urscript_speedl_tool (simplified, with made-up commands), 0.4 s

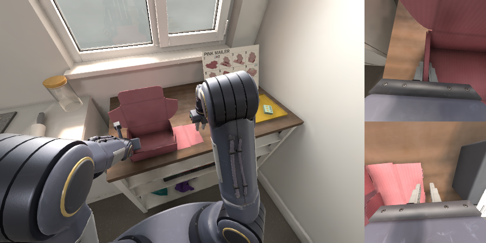R 95 562 479, 0 100 0, 96 0 29, 23. L -249 568 372, -18 80 58, 96 0 29, 9. Base. Head -18 47. Camera 1355, 0 73 68, 100 0 0

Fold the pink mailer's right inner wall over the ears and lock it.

right: speedl(in_tool([0.004, -0.010, 0.048, 0.00, 0.00, 0.00]), a=5)
right: rq_move(252)
left: speedl(in_tool([-0.005, -0.031, 0.007, 0.00, 0.00, 0.00]), a=5)
left: rq_move(239)
set_base([0.000, 0.000, 0.000])
set_head([0.00, 0.00])
